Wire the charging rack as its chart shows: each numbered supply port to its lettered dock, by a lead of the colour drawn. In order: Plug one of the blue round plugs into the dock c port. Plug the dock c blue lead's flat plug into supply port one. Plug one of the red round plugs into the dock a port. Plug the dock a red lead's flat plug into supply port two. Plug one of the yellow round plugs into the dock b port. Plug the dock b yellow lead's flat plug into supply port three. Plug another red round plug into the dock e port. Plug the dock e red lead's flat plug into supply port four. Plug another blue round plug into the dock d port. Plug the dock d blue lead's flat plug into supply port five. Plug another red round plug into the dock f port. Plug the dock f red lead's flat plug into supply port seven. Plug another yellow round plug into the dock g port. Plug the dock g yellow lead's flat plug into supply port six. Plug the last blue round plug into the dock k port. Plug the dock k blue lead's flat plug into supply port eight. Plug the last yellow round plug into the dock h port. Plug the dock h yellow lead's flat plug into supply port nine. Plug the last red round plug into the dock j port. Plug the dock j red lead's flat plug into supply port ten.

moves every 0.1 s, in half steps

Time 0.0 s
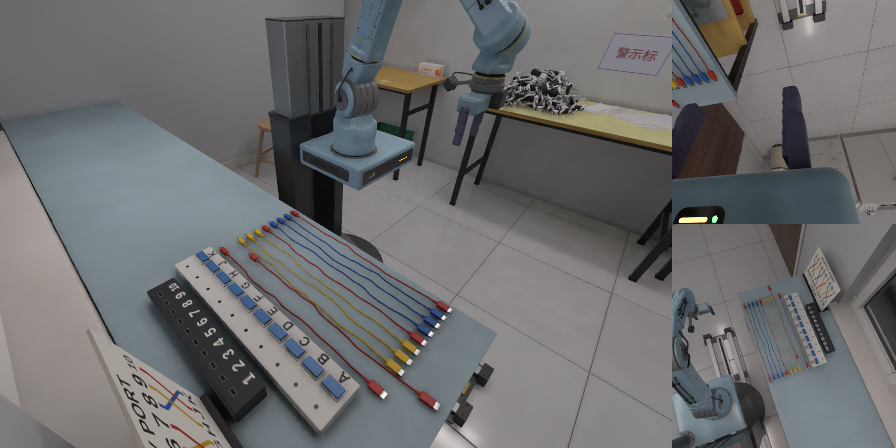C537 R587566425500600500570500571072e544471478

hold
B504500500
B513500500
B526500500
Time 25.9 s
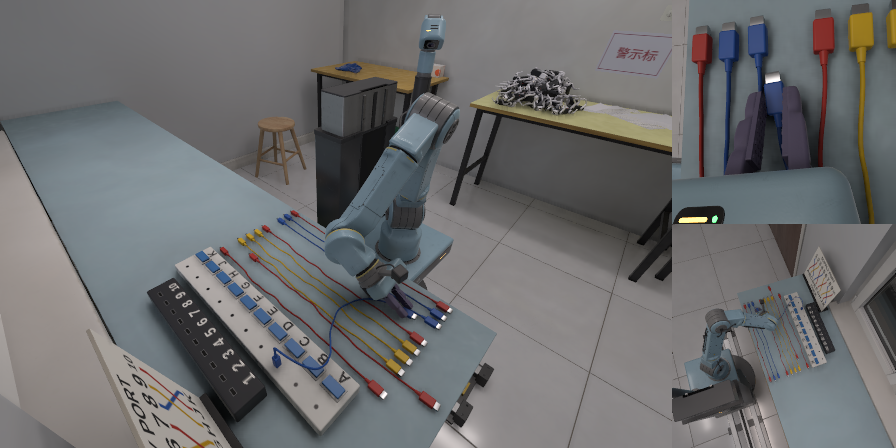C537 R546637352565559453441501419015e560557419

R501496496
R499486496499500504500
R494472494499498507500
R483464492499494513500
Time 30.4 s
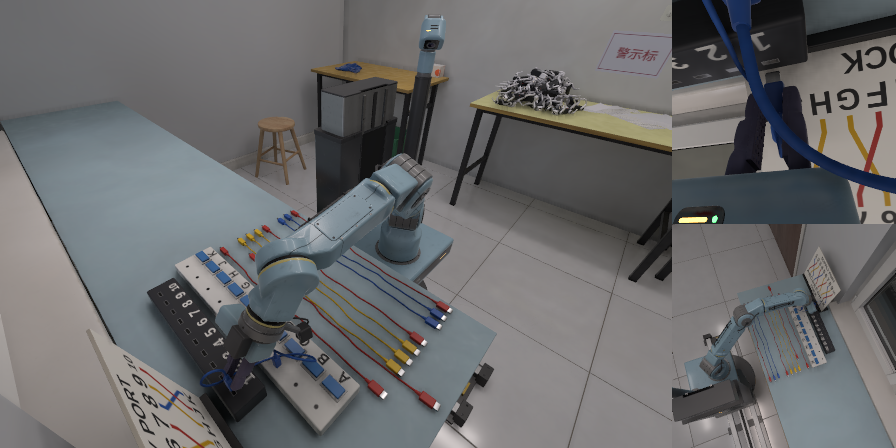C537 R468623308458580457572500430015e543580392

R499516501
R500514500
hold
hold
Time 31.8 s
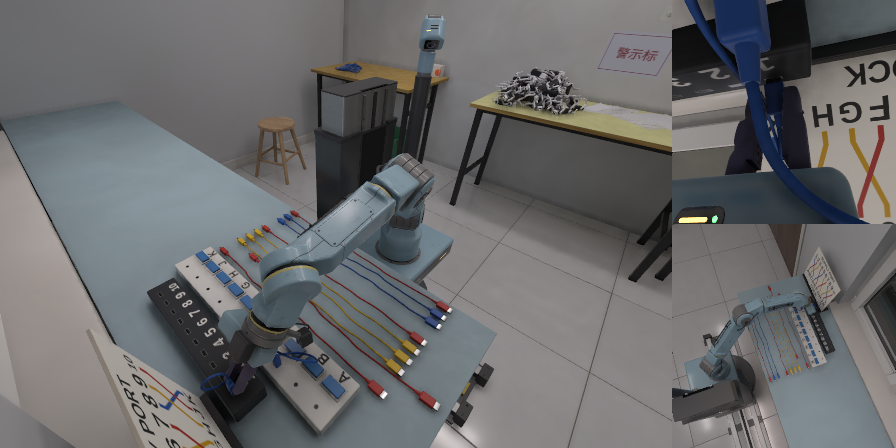C537 R468627309457579456572501430015e544580392

R500530500
hold
hold
R500510500
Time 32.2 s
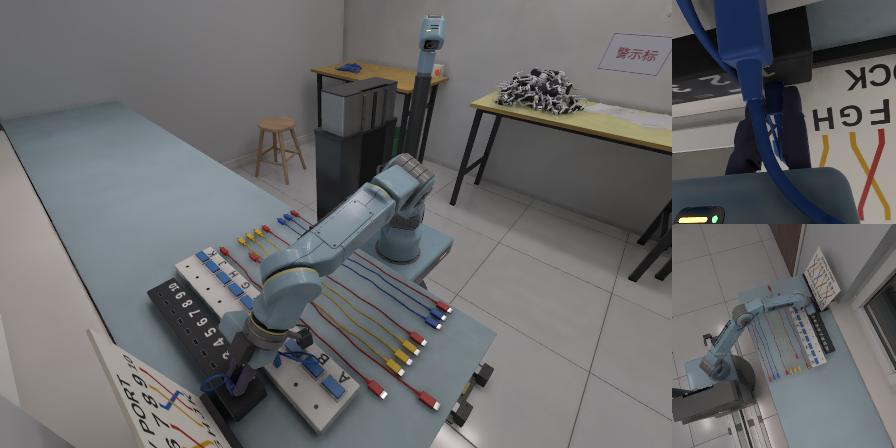C537 R468628309457579456572501430015e544580392

R500500500
R501498501
hold
R501498501
hold
R501498501500500500510
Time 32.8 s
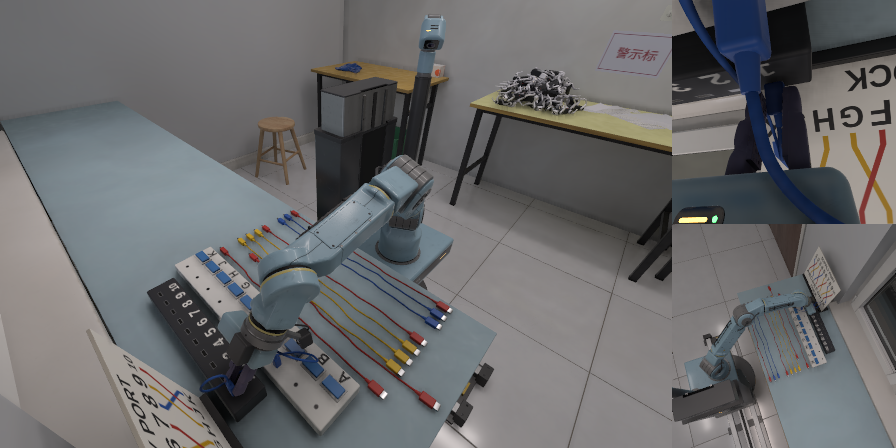C537 R468628309458580457572500430015e543581391

R501498501500500500504
hold
hold
hold
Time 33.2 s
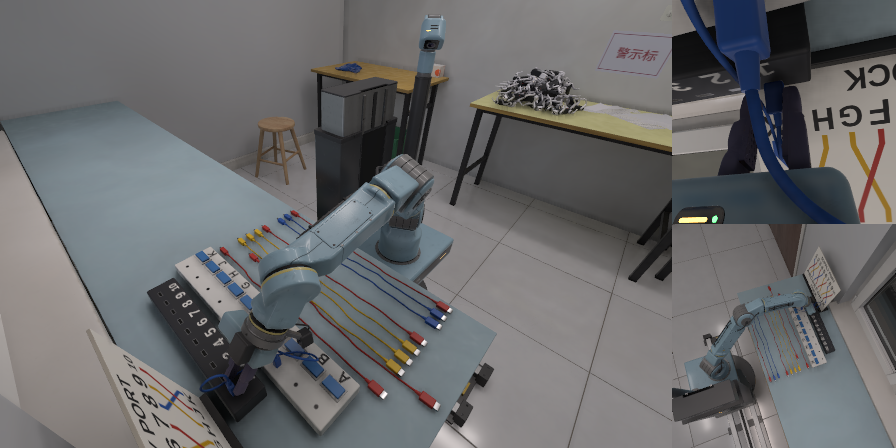C537 R468627309458580457572500430019e543580392

R506492503
R511482508
R520464520
R526448525
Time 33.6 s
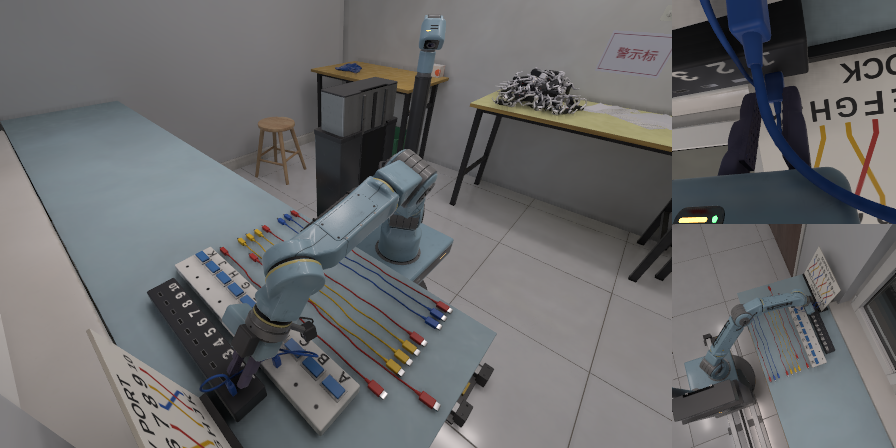C537 R471623311458580457572500430019e546577394

R526428525
R521422521
R513428513
R503446503
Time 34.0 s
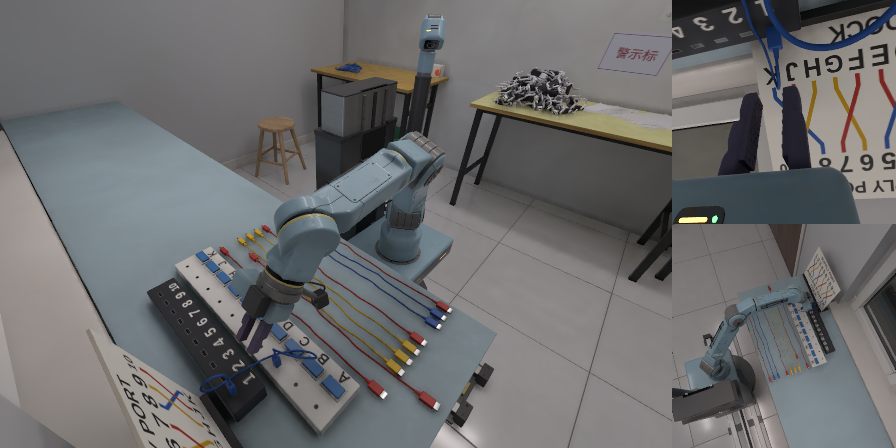C537 R475607315458580457572500430019e549571399

R499472499
hold
R500502500
hold
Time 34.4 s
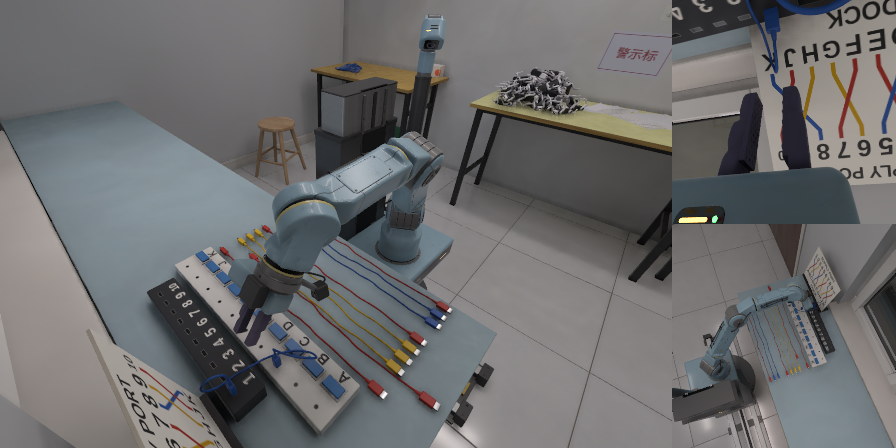C537 R475604315458580457572501430019e548571399

R500500503501498499500
R500500514506494500500
R497500528513490501500
R500502545520486500500
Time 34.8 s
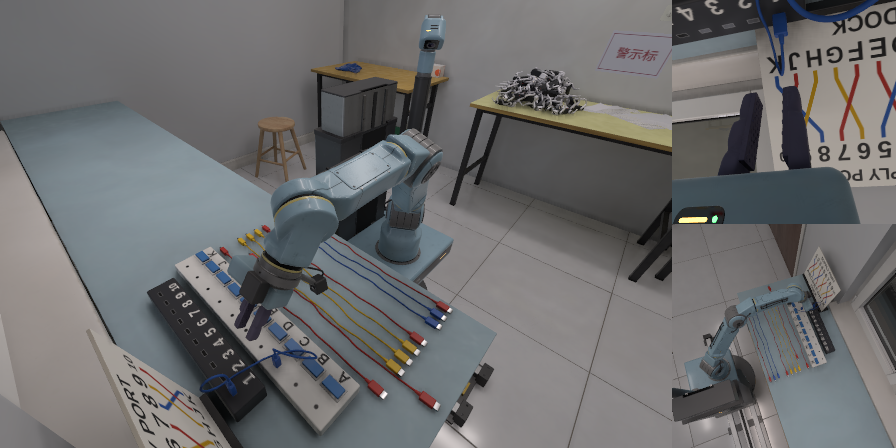C537 R475604319459582459575504433019e548570401

R498502559527482498500
R496500567531480500500
R495502568531478500500
R498502568530478501500
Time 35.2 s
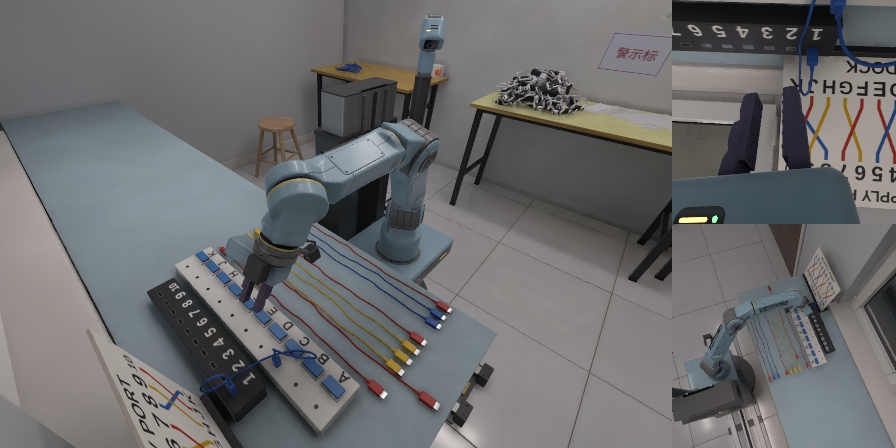C537 R475604332465589472584517448019e547566406

R498502568530478501500
R498502568531478500500
R495500568531480500500
R496500567531480500500
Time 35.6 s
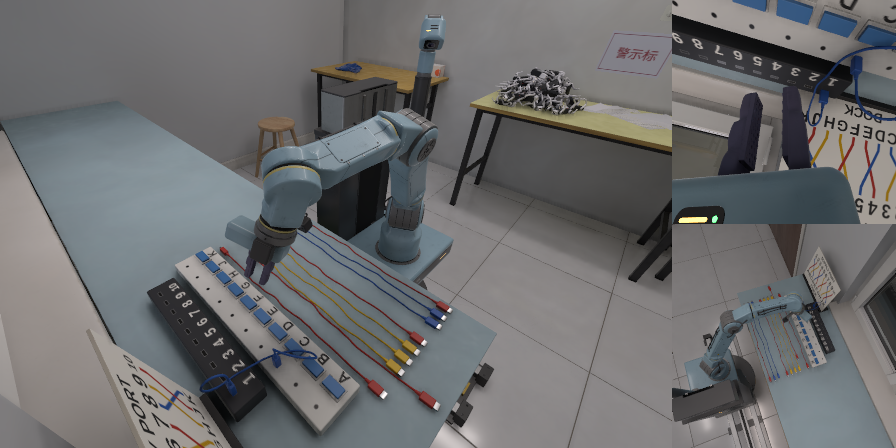C537 R474605348468594488591527467019e547563412

R496500567530478501500
R495500568530478501500
R495500568531480500500
R495500568531480500500
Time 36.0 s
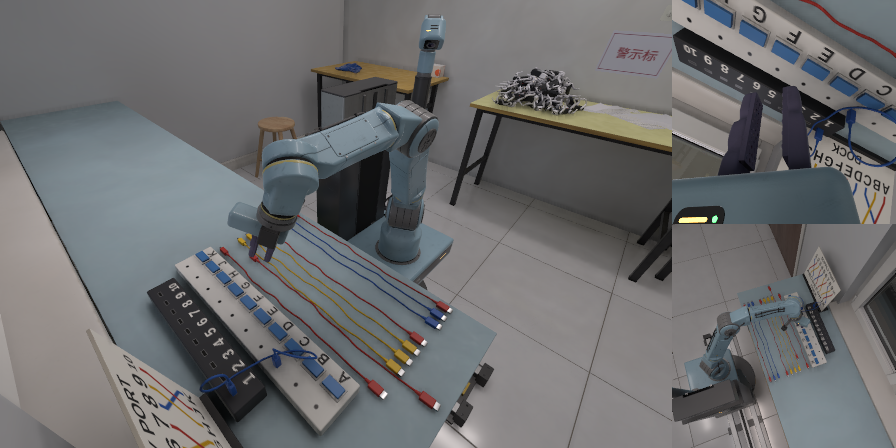C537 R473605362468595504594532489019e548560416

R495502568531478500500
R496506564530478501500
R496514564530478501500
R496520561531478500500
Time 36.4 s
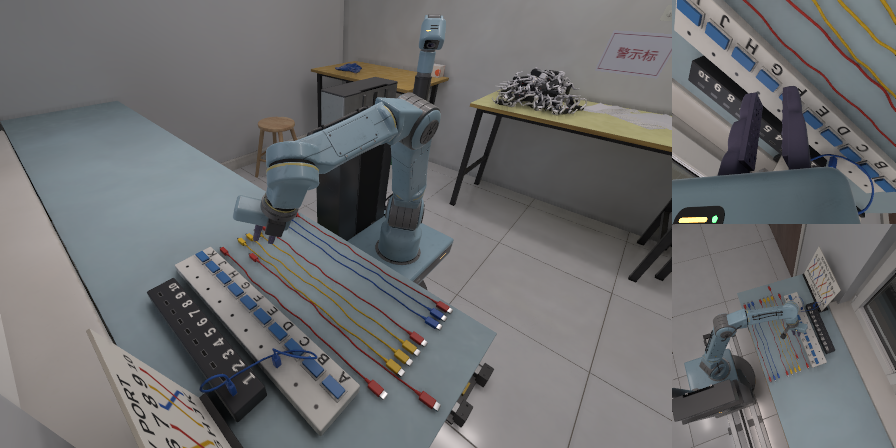C537 R472606377466592520594532513019e550557421

R495524559531480500500
R495528559530480501500
R495526562530478501500
R495526559530478501500
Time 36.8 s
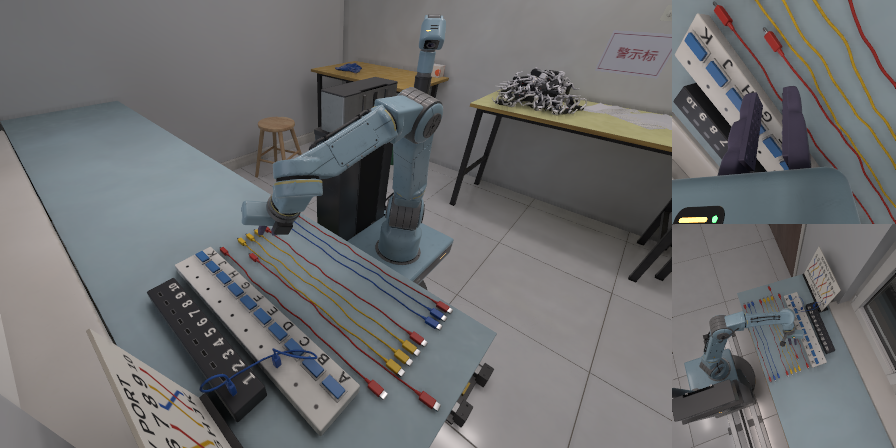C537 R471612391461585535590527535019e552555425

R496526558530478501500
R496526558528480500500
R495526559531480500500
R495524559531478500500
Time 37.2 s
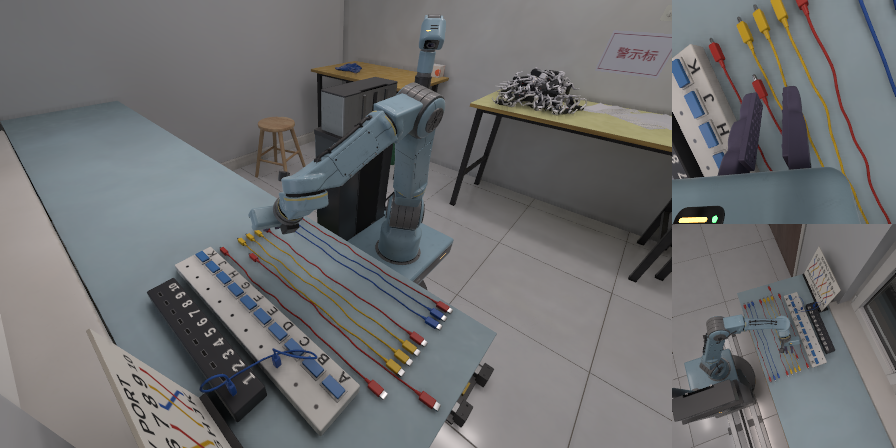C537 R470618404454576546582517554019e554554428

R495524557530478501500
R494526558528480500500
R494528555527480501500
R492534545518486501500
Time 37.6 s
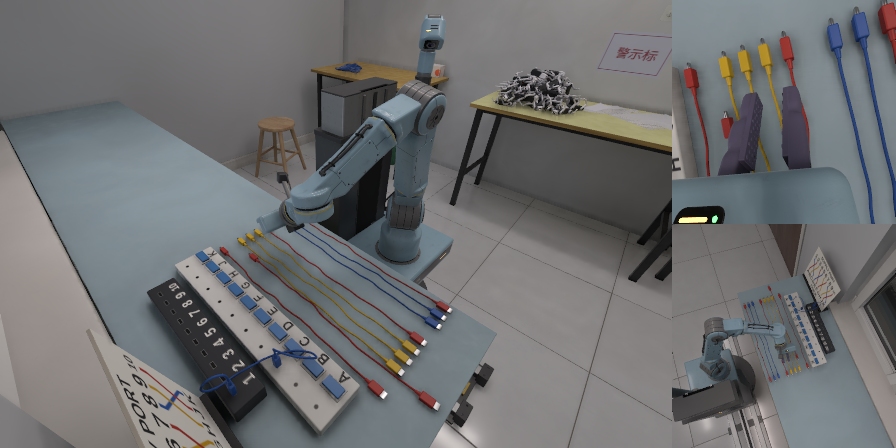C537 R468624416446565554572503569019e555552430

R490540530511492500500
R490534518
R493526510
R496514504
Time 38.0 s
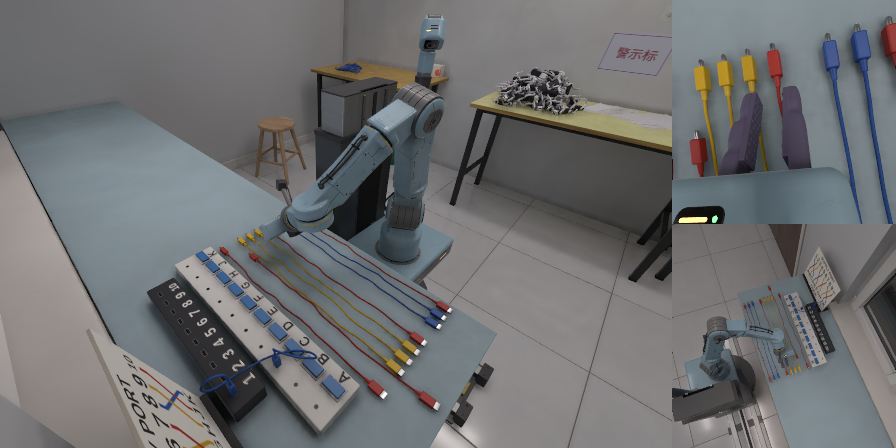C537 R466631421444562555570500571019e553554427

hold
hold
hold
R487504510501500501497
